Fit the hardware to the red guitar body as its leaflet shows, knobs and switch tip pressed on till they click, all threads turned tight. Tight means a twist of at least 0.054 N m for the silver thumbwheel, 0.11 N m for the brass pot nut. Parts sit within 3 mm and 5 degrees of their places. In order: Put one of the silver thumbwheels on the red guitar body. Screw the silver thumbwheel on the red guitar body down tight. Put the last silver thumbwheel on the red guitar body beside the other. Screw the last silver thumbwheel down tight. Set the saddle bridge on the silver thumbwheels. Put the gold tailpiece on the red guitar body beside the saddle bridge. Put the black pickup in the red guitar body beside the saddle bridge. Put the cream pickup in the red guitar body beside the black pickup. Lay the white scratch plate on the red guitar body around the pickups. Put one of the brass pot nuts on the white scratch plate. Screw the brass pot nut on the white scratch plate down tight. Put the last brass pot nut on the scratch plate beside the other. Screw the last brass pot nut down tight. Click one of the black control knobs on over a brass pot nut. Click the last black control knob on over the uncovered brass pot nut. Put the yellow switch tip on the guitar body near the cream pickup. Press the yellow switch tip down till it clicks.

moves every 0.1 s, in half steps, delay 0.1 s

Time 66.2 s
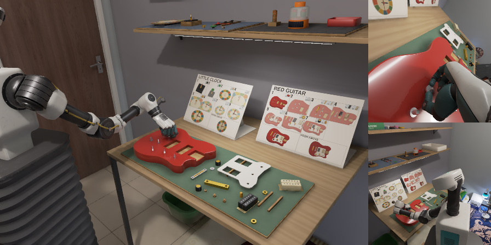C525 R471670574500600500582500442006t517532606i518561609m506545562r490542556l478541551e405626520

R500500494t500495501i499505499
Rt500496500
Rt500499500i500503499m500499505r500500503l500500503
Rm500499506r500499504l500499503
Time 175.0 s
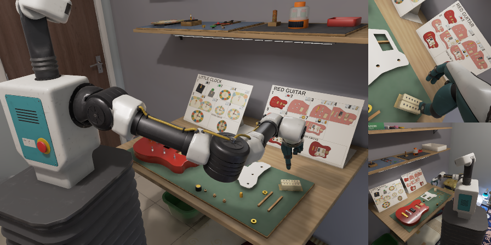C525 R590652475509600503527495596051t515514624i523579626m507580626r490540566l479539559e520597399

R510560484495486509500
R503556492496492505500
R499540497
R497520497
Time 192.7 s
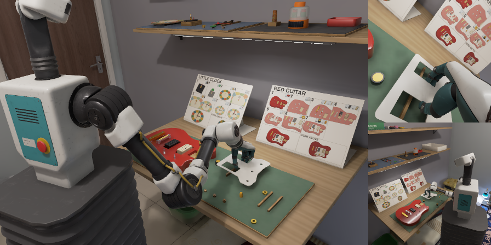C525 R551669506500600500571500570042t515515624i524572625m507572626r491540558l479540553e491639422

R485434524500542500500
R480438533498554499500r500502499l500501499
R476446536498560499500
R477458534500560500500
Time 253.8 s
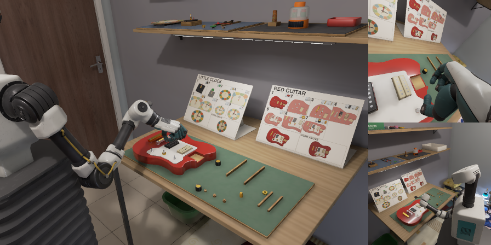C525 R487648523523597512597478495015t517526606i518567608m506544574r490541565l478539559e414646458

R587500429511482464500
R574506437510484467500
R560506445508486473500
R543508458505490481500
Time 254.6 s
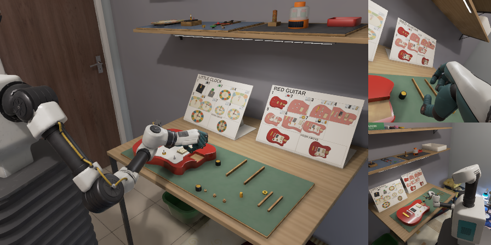C525 R509648506549583526585447507015t517526606i517567607m506544574r490541566l478539559e434635416

hold
hold
B498495500
B494486500
B490476501
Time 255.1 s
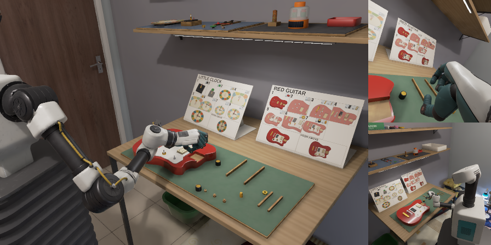C525 R509648506549583526585447507015t517526606i517567607m506544574r490541566l478539559e434635415

B488469501
B487467500
B488470500
B490477500
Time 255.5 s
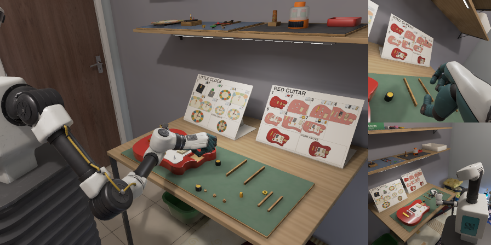C525 R519649496549583526585448507015t517526606i517567607m506544574r490541566l478539559e444634405

B495488500
hold
hold
hold
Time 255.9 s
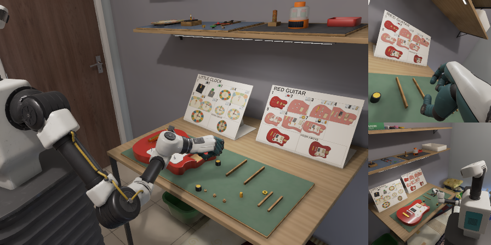C525 R523648491549583526585447507015t517526606i517567607m506544574r490541566l478539559e447635401

hold
hold
R505504491
hold
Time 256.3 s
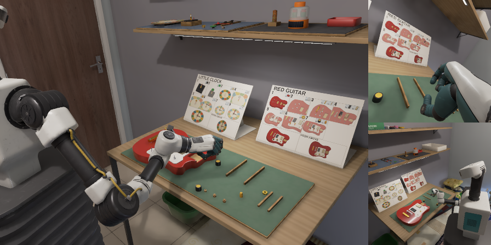C525 R523648492549583526585448507015t517526606i517567607m506544574r490541566l478539559e448634401

hold
R519496488496496505500
R540492478490492509500
R566496464485488512500
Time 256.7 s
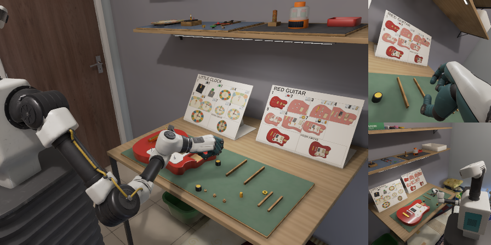C525 R524648491548584526585449508015t517526606i517567607m506544574r490541566l478539559e450633400

R583502453481486510500
R598510442478482509500
R598518440480482510500
R591526443481482518500
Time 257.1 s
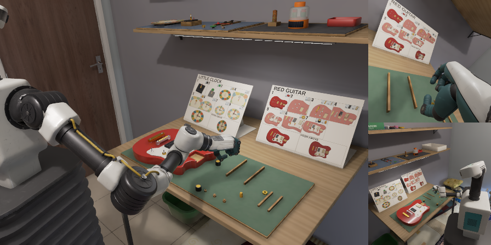C525 R540648483539590518587458524015t517526606i517567607m506544574r490541566l478539559e465615393

R575534451481484529500
R567538456481486534500
R562544459484486532500
R554552462485486531500
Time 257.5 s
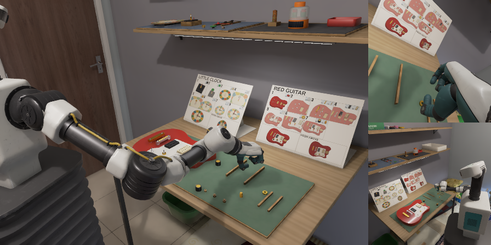C525 R558654473520598508590478539015t517526606i517567607m506544574r490541566l478539559e472608397

R541560470487488525500
R528566480491492518500
R517564487495494509500
R509552493
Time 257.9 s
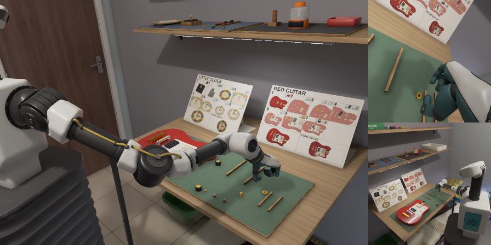C525 R566666467501600501588499547015t517526606i517567607m506544574r490541566l478539559e474613416

R505536493
hold
hold
hold
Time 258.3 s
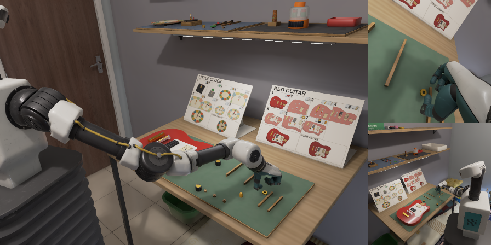C525 R567673466500600500588500548015t517526606i517567607m506544574r490541566l478539559e473614422

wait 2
R503506499
R504506499
hold
R504504499
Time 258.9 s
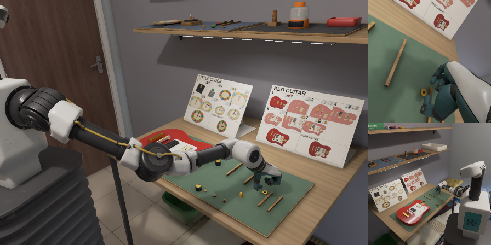C525 R567673466500600500588500548015t517526606i517567607m506544574r490541566l478539559e473614422

hold
hold
R503514497
R504526495501500503500
R505532498
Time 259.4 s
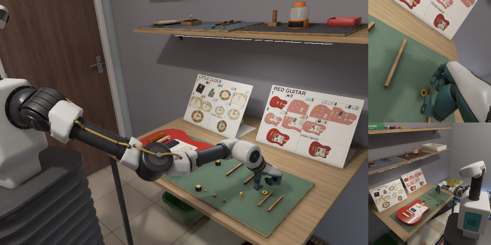C525 R567674466501600500588500548015t517526606i517567607m506544574r490541566l478539559e473614423

R507532498500500500500
R505528498
R503524497
R505516498
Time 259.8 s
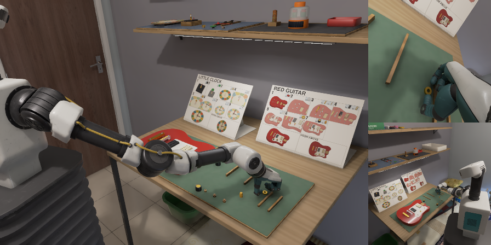C525 R567680466500600500588500548015t517526606i517567607m506544574r490541566l478539559e473615428

R507514498t501505500i501495500
hold
hold
Rt500502500i500495501
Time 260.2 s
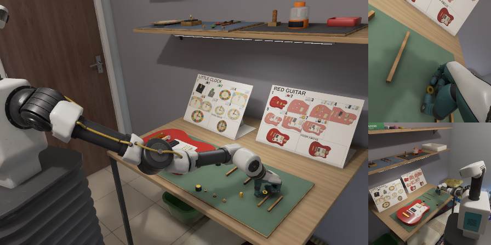C525 R567681466500600500588500548010t518529607i518564607m506544574r490541566l478539559e473614430

hold
Rt499502500i500495500
Rt500500499i500499500
Rt500501498i500498498m500500499r500500499
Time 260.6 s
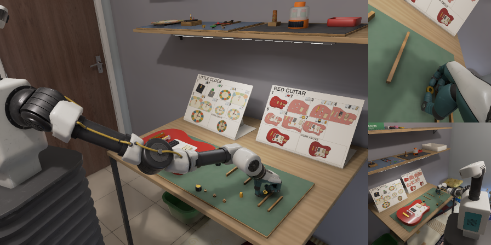C525 R567681466500600500588500548006t517531607i518560608m507544574r490541566l478539559e473614430

Rt501504497i501496497m500500497r500500497l501501498
Rt501505498i501494497
Rm500500497r500500497l501501497
Rt499505498i501493497m500500497r500500497
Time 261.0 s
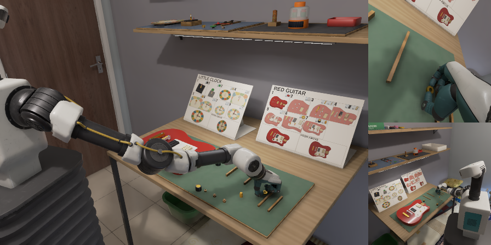C525 R567681466500600500588500548005t518532606i518560607m507544572r490541564l479540558e473614430

R505506498m500500497l500500498
R505502498m500500497r500500497l500500498
R505496498m500500497l500500498
R504486499t500504498m500500497r499500497l500500498
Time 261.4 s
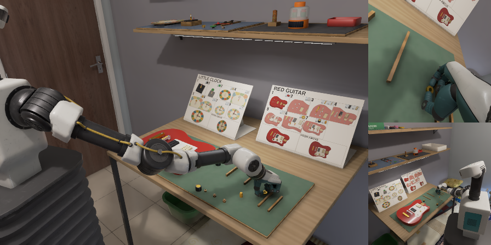C525 R567681466500600500588500548005t518533606i518560608m507544568r491541561l479540555e473615429

R505478498
R505464498m500500497r500501497l500501498
R500452500502498501500
R491434514503490497500
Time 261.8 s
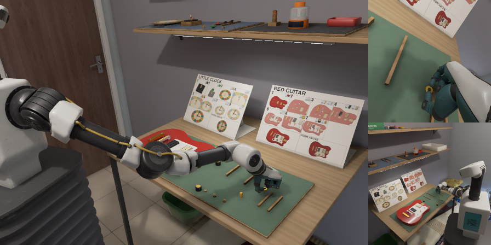C525 R567676466500600500588500548004t518532606i518560608m507544565r490541558l478540553e473615424

R477422528506480494500m500501499r499501499l500501499
R458422546509466488500
R439428563510454484500
R425440573511446481500
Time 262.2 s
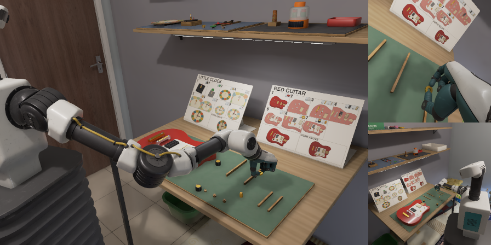C525 R562660472505600504580493559005t518532606i518560608m507544563r490542556l478542551e474610409

R417450576511440476500
R411468574510438474500
R406482572506436470500
R405492570505438468500
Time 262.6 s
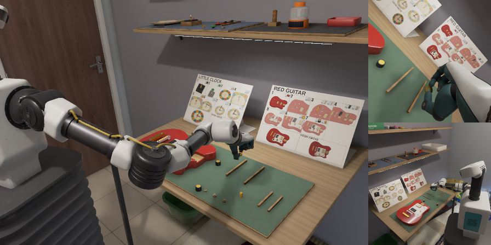C525 R545649489518597515547478586005t518532606i518560608m507545563r490542556l478542551e475600397

R407498564502440465500
R407502558500442464500
R411502553500446466500
R426500541498454470500
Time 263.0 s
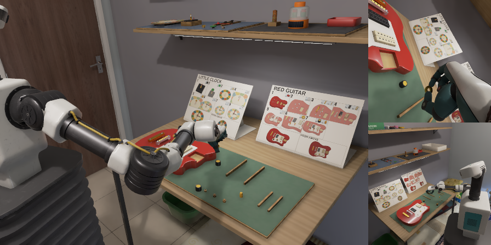C525 R524648505533590527499472596005t518532606i518560608m507545563r490542556l478542551e473605396

R438502531497464473500
R455506518498474482500
R473510509498484489500
R489510500
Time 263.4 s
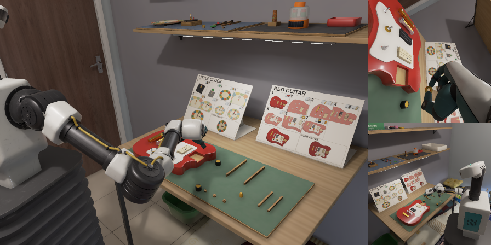C525 R511647514542584535468477592005t518532606i518560608m507545563r490542556l478542551e469613399

hold
hold
hold
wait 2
R502502490
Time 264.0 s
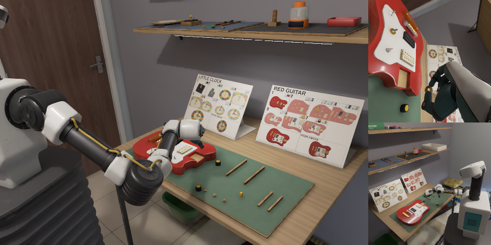C525 R509648515543583536465479591005t518532606i518560608m507545563r490542556l478542551e468616400

hold
R502502490
hold
hold
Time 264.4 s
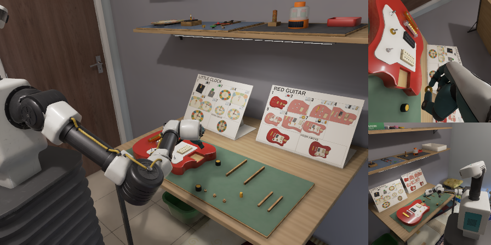C525 R509648514543583536465479591005t518532606i518560608m507545563r490542556l478542551e468615399

B499501501
B492504511
B478510528
B466515544
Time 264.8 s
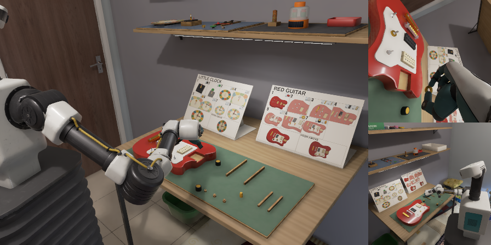C525 R506649517541583537463479590005t518532606i518560608m507545563r490542556l478542551e467615399

R493494483 B461518550
B464517546
B476511531
hold
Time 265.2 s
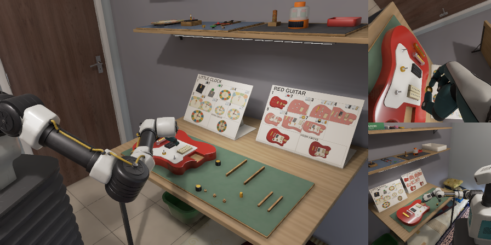C525 R479647522537583543451479584005t518532606i518560608m507545563r490542556l478542551e460614402

hold
R511512504499498502500
hold
R490494488
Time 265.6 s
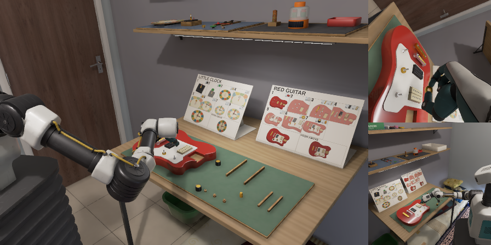C525 R481649525535583542450478584005t518532606i518560608m507545563r490542556l478542551e458616405

hold
hold
hold
hold
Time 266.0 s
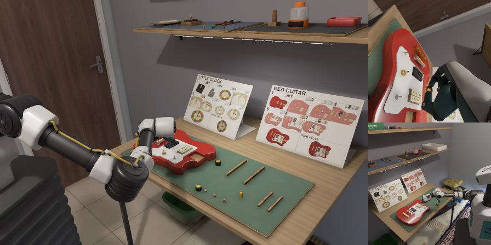C525 R479648524536583543450479584005t518532606i518560608m507545563r490542556l478542551e458615404

hold
R493498502493494502500
R479494511483486505500
R465494526472478507500
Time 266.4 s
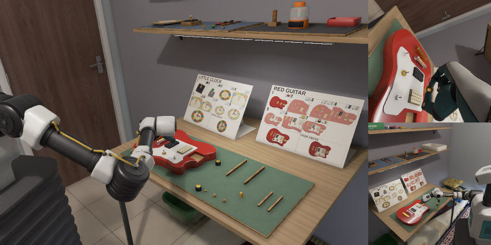C525 R478648525534585541448481583005t518532606i518560608m507545563r490542556l478542551e458616405

R453498536464470510500
R441502545460462515500
R434508546458456517500
R434518542459456519500
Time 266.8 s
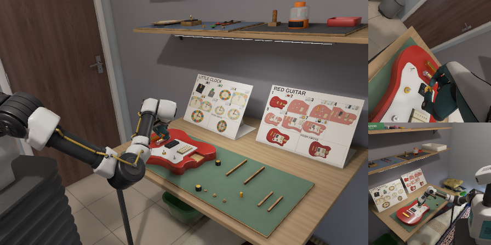C525 R467648534519595523430496572005t518532606i518560608m507545563r490542556l478542551e450626430

R435528538463458521500
R448544526472468518500
R466552513481478512500
R487550502491490507500
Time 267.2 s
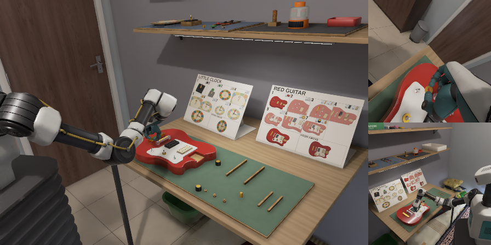C525 R453656541502600503414500550005t518532606i518560608m507545563r490542556l478542551e438623460

R497540497
R504524495500500500500
hold
R501502496
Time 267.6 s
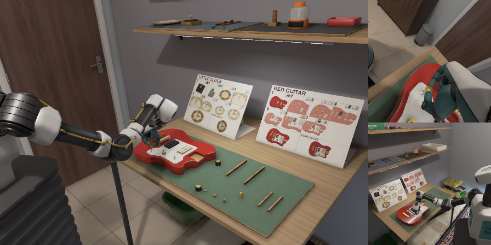C525 R452662541500600500412500547005t518532606i518560608m507545563r490542556l478542551e435622464

hold
hold
R502506494
R500510494500502500500
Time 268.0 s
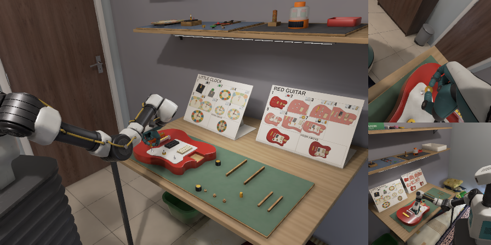C525 R452662541500600500412500547005t518532606i518560608m507545563r490542556l478542551e435622464

R500512494
R501512496
R501514496
R501512496
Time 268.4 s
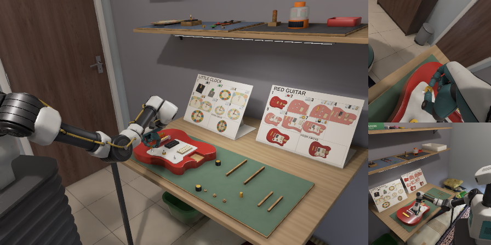C525 R452664541500600500412500548005t518532606i518560608m507545563r490542556l478542551e435623463

R501512496
R501512496
R501512496
R501512496
